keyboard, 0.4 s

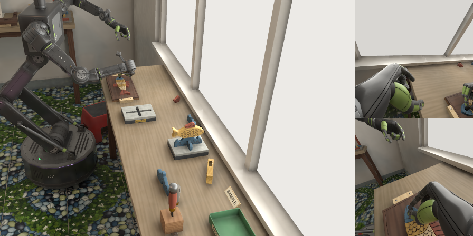R -319 1048 2148, -60 73 31, 47 1 88, 1, tips 14 34 125, 16 56 126, 7 44 67, -10 42 60, -22 40 54. L -334 917 2437, 20 68 -71, -96 0 -27, 34, tips 15 -13 125, 15 -81 125, 6 -43 74, -10 -40 66, -21 -39 59. Base. Camera 1105, 2 54 84, 100 -4 0

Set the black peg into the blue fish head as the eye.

R> f4 x1
